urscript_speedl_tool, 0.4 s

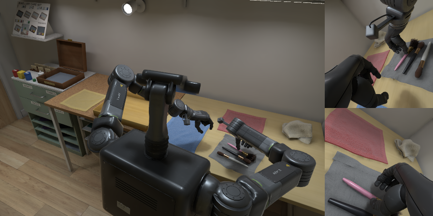R 411 806 888, 5 100 4, 77 -6 63, 27, tips 15 26 124, 21 68 125, 4 68 125, -12 68 122, -27 71 110. L 228 739 943, 34 94 6, -92 34 -18, 21, tips 15 -21 124, 15 -72 126, 6 -44 75, -10 -40 66, -21 -39 60. Base. Camera 1602, 0 54 84, 100 1 0

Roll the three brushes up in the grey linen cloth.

speedl(in_tool([-0.001, -0.001, 0.043, 0.00, 0.00, 0.00]), a=5) # right
rq_move(183) # right
set_thumb([0.000, 0.000, 0.000]) # right
set_index([0.000, 0.000, 0.000]) # right
set_middle([0.000, 0.000, 0.000]) # right
set_ring([0.000, 0.000, 0.000]) # right
set_little([0.000, 0.000, 0.000]) # right
speedl(in_tool([0.000, 0.000, 0.000, 0.00, 0.00, 0.00]), a=5) # left
rq_move(199) # left
set_thumb([0.000, 0.000, 0.000]) # left
set_index([0.000, 0.000, 0.000]) # left
set_middle([0.000, 0.000, 0.000]) # left
set_ring([0.000, 0.000, 0.000]) # left
set_little([0.000, 0.000, 0.000]) # left
set_base([0.000, 0.000, 0.000])
